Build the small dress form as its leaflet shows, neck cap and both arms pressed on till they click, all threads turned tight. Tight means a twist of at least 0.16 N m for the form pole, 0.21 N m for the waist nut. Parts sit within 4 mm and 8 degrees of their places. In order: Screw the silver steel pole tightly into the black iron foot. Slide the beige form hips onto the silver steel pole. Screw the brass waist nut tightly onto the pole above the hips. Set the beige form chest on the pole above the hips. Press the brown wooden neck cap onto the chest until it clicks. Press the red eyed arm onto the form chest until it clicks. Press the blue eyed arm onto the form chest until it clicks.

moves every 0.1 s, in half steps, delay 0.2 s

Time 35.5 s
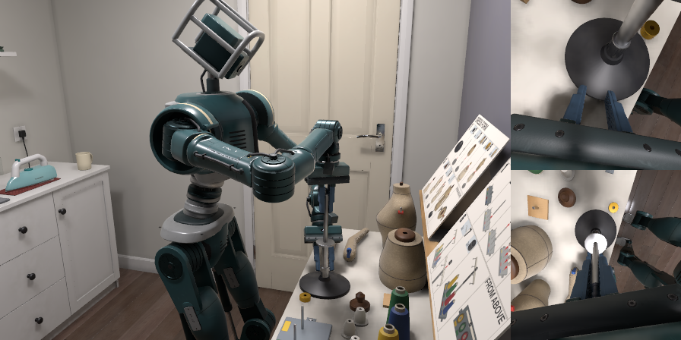C515 R540603521501600500400501501011e502560458 L543656537500585447400499500030e542601642

hold
hold
R500500500499496502513
R500500500499486502500
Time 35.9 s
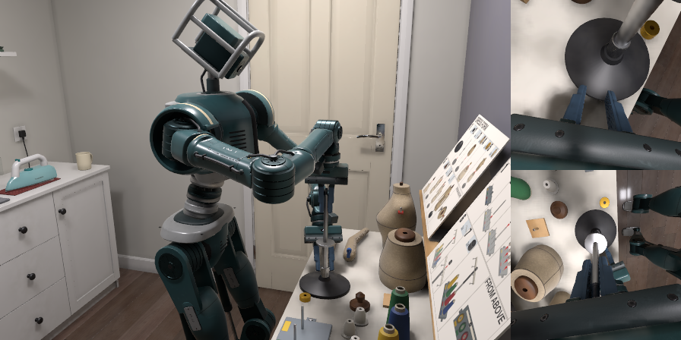C515 R540603521501600500403501523011e502561458 L543656537500585447400499500030e542601642

R500500500499448502500
R501500498500408500500
R501500498502388501500
R500500500502384501500
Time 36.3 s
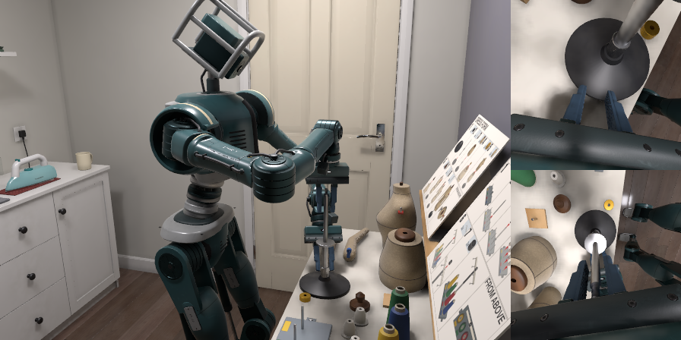C515 R540603521500600499400500498024e502561458 L543656537500584447400499500030e542601642

R500500500500382500500
R500502500500382500500
R501502498500384500500
R501500498500384500500
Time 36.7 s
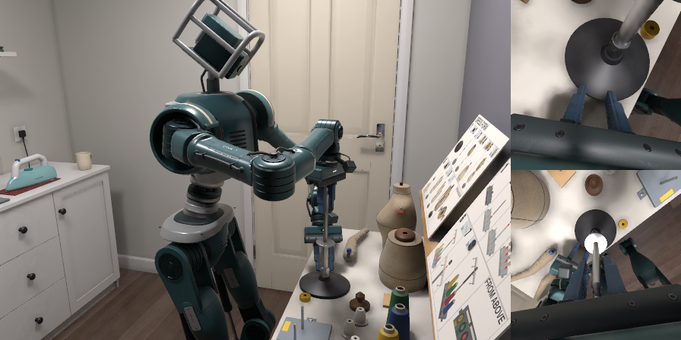C515 R540603521500600499435500424024e502560458 L543656537500585447400499500030e542601642

R501500498500384500500
R500500500500382500500
R500500500500384500500
R500500500500384500500
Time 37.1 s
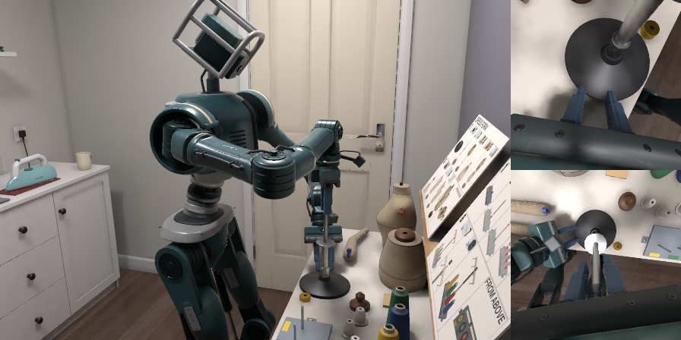C515 R540603521500600499513499401024e502559458 L543656537500585447400499500030e542601642

R500500500502382501500
R500500500502384501500e497490496
R503500499500384500500
R502500501500392500476
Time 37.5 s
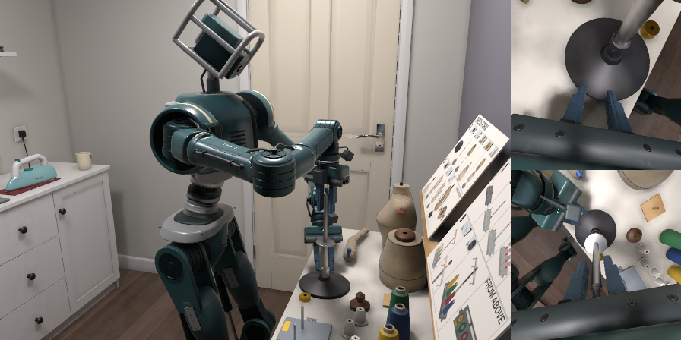C515 R540603521501600499583499445024e502558458 L543656537500585447400499500030e542601642

R500500500500434500500
R500500500500488500500
R501500498500550500500
R501500498500596500500
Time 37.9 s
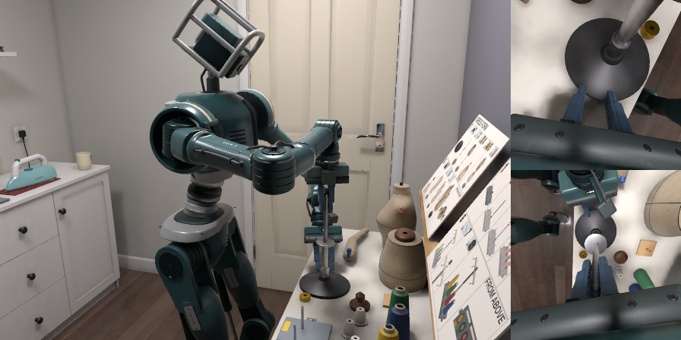C515 R540603521501600499600499501012e502556458 L543656537500584447400499500030e542601642

R501500498500616500500
R501500498500622500500
R500500500498620499500
R500500500498616499500
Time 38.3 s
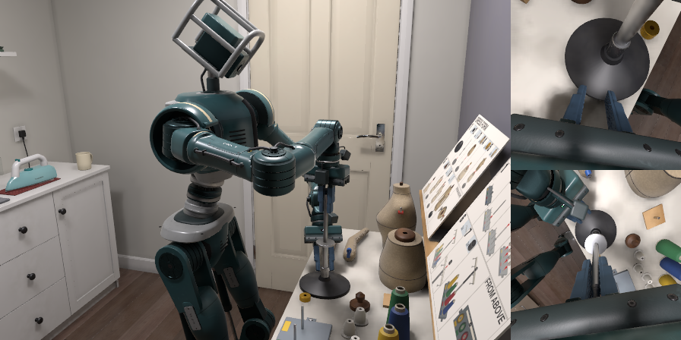C515 R540603521501600499579499439012e502557458 L543656537500584446400499500030e542601642

R500500500500592500500
R500500500500564500500
R500500500498552499500
R500500500498548499500
